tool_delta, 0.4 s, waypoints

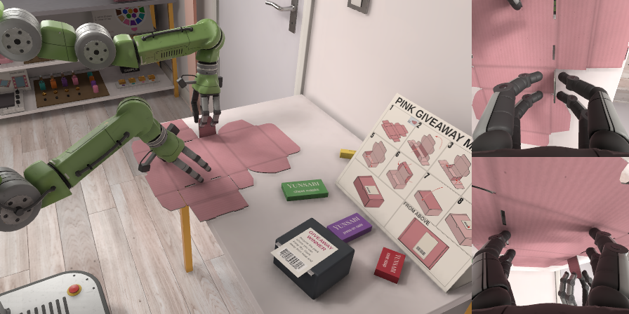R -130 668 912, 36 83 44, -76 -1 65, 125, tips 18 -71 146, 18 70 147, -18 71 146, -18 -71 146. L -84 632 1084, -6 98 -18, -43 13 89, 24, tips 18 20 146, 18 -20 146, -18 -20 146, -18 19 147. Base. Camera 1434, 1 58 82, 100 -2 0

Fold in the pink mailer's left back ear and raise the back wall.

R505500506496501503498t502504502i500501500m500501501r500499501 L496508503497501497493t500499501i500502500m500502500r500500500 B500500500
